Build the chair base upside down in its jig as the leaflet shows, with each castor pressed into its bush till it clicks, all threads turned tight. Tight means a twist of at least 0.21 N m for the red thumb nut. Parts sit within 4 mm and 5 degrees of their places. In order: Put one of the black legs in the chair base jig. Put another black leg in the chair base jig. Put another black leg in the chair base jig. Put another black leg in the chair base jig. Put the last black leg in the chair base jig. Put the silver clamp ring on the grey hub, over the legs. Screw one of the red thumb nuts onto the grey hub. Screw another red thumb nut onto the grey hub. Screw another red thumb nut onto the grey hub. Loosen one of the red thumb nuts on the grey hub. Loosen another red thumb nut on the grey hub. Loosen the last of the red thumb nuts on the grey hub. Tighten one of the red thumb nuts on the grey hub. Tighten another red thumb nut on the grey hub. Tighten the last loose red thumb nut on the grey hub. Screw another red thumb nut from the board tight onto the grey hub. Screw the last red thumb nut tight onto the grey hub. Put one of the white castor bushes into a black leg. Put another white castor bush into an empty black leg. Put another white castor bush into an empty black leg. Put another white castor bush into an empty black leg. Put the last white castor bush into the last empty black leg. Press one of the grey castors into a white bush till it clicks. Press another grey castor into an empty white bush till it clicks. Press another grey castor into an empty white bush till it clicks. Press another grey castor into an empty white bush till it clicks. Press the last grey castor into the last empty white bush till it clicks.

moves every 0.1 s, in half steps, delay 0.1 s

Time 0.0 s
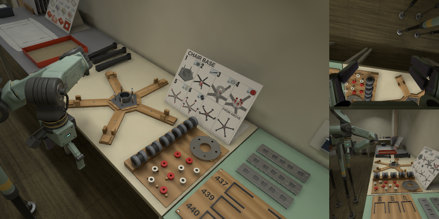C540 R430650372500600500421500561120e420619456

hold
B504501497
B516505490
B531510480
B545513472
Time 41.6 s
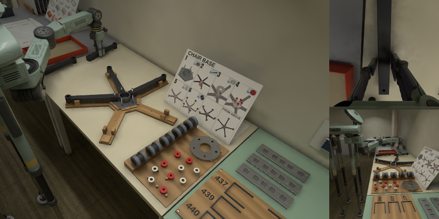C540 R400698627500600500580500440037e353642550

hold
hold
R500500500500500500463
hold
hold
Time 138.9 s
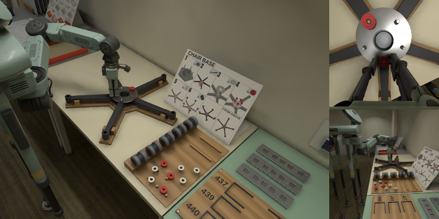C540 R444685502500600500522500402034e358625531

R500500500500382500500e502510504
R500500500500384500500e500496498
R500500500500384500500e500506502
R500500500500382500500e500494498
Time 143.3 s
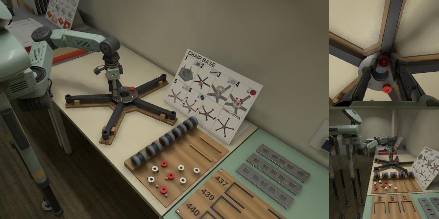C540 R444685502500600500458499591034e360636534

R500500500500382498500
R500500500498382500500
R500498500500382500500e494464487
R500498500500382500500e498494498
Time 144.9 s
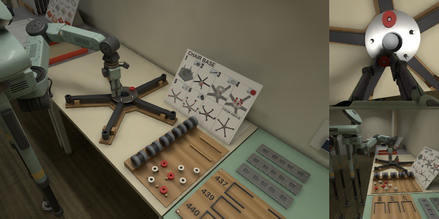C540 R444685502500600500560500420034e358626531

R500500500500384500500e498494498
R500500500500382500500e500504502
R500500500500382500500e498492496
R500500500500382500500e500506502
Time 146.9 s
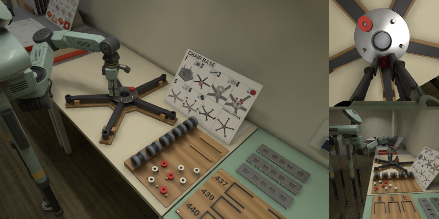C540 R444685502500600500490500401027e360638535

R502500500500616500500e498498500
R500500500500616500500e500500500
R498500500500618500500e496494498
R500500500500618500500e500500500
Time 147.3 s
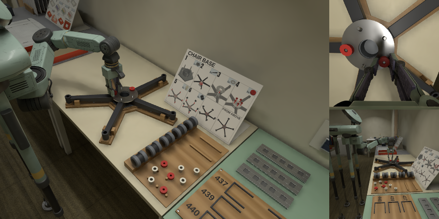C540 R444685502500600500422500438028e360638535

R500500498500618500500e502508502
R500500500500618500500e500500500
R500500502500618500500
R500500502500618500500e500494498
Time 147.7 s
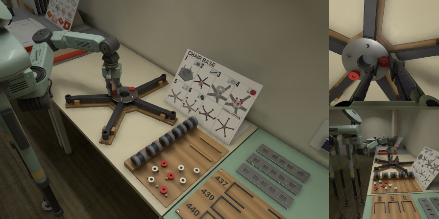C540 R443685502500600500401501514027e360638535

R500500500500618500500e504502500
R500500500500614500500e500492498
R502500502502616500500e502498500
R502500502500618500500
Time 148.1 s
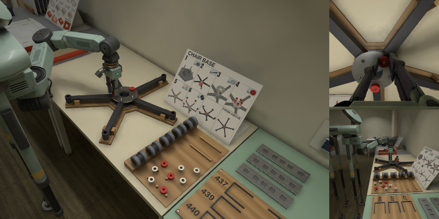C540 R443685502500600500441500581027e360638535

R500500500500614500500
R500500502500586500500
R502500500500558498500
R504500500500536498500
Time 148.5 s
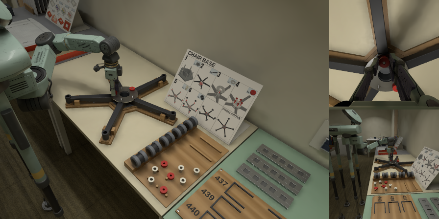C540 R443685502499600500505500600027e362643536

R502500500500524500500
hold
hold
hold
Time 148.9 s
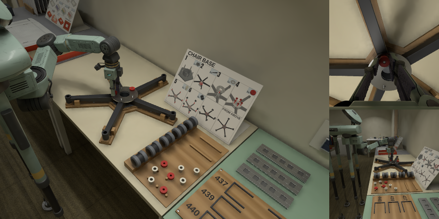C540 R444685502500600500518500598026e363645536

hold
R500500500500454500510e492480497
R500500500500408500508
R498500500500386500500
R500500500500382500500
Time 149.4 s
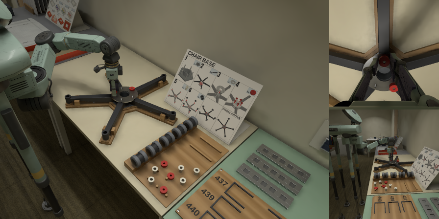C540 R444685502500600500478500597033e362641536

R500500502500386500500
R500500502500386500500e486448483
R500500500500386500500
R500498500500386500500
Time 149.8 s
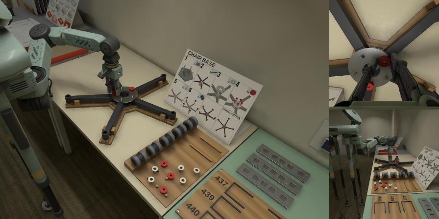C540 R444685502500600500413500550034e359632533

R500498500500386500500e495484494
R500500500500386500500e496490496
R500502500500382498500e498508502
R500500500500384500500e498496498
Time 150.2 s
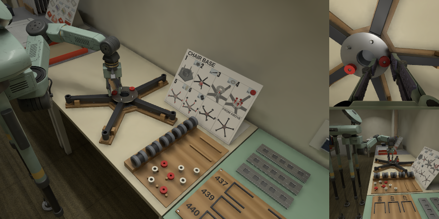C540 R444685502500600500404500470034e358626531

R500500500500386500500e500504502
R500500500500386500500e500494498
R500500500500386500500e500504502
R500500500500384500500e500496498
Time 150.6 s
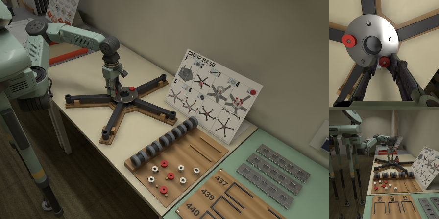C540 R444685502500600500456500410034e358626531

R500500500500382500500e500506502
R500500500500392500466e500496498
R500500500500432500500
R500500500500484500500
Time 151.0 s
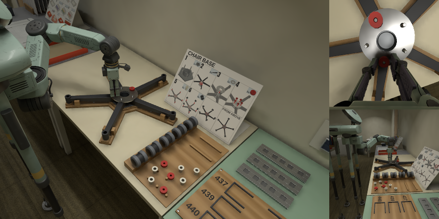C540 R444685502500600500532500405033e358626531

R500500500500542500500
R500500498500584500500
R500500500500606500500
R500500500500610500500
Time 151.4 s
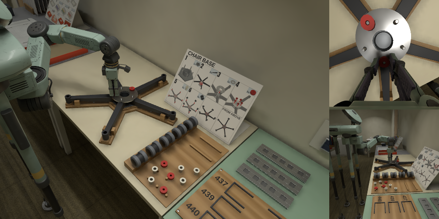C540 R444685502500600500498500400027e358628532

R500500500500612500500
R502500498500614500500
R500500498500614500500e507526507
R498500500500614500500e502510502
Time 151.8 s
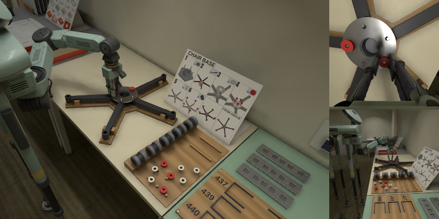C540 R444685502500600500428500430026e360637535

R500500502500612500500e500508502
R500500500500614500500e500496498
R500500500500614502500
R500500502502612500500e500492498
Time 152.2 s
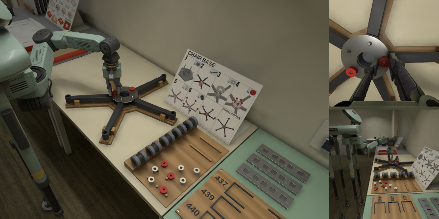C540 R444685502500600499400500500026e360638535

R500500502500612500500e500498500
R500500500500616500500e500506502
R500500500500614500500e502500500
R500500502500614500500
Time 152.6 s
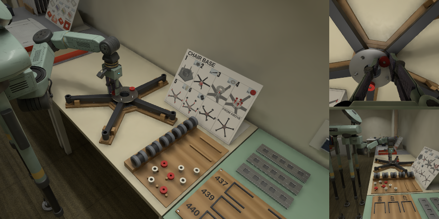C540 R443685502500600500428500570026e360639535

R502500502502614500500
R500500500502612500500
R500500500500586500500
R502500502500558500500
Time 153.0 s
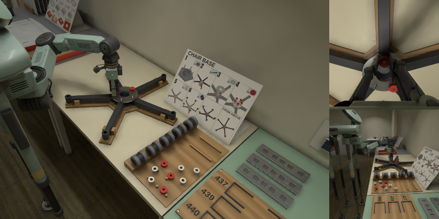C540 R443685502500600500488500599027e362643536

R504500500500534500500
R504500500500522498500
hold
hold
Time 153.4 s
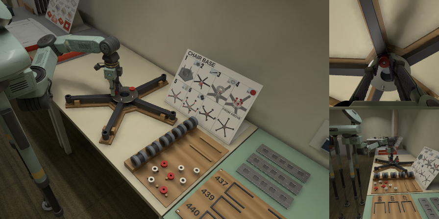C540 R443685503499600500516500599026e363646537

hold
R504500500500458498510e493476495
R504500500500412498508
R500500500500386500500
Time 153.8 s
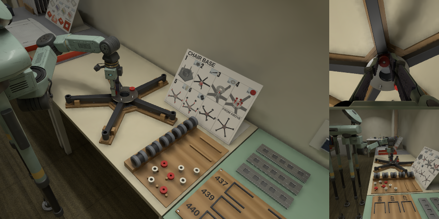C540 R444685503500600500497500600030e362645536

R500500500500382500500
R500500500500384500500
R500500500500382500500
R500500500500382500500
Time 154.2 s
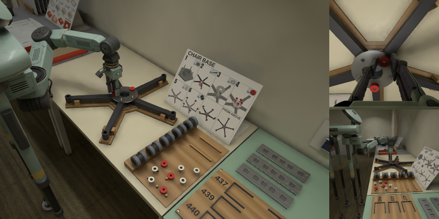C540 R444685502500600500425500566034e360636534

R500500500500382500500
R500500500500380500500
R500498500500380498500e493482493
R500498500500384498500e496496498
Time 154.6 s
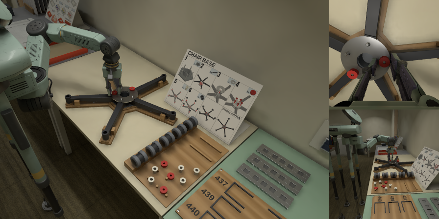C540 R444685502499600500401499488034e358626531

R500500500500382500500e498504502
R500500500500384500500e500496498
R500500500500382500500e500502500
R500500500500380500500e498496498
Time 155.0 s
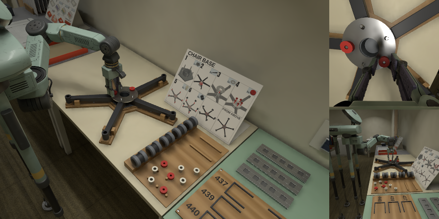C540 R444685502500600500442500419034e358625531

R500500500500380500500e500504502
R500500500500384500500e500508504
R500500500500390500466e500508504
R500500500500432500500
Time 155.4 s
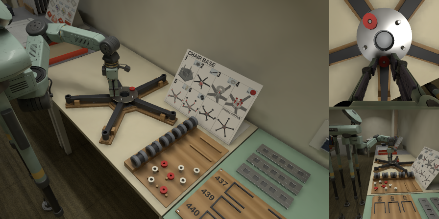C540 R444685502500600500522500402034e358626531

R500500500500482500500
R500500500500542500500
R500500498500586500500
R502500498500608500500
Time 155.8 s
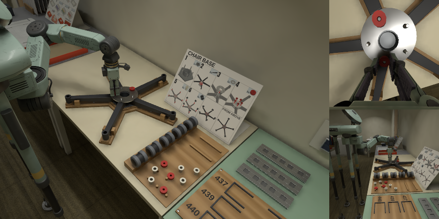C540 R444685503500600500523500403027e358627531

R500500498500614500500
R498500500500614500500
R500500500500618500500
R500500498500616502500e506508503
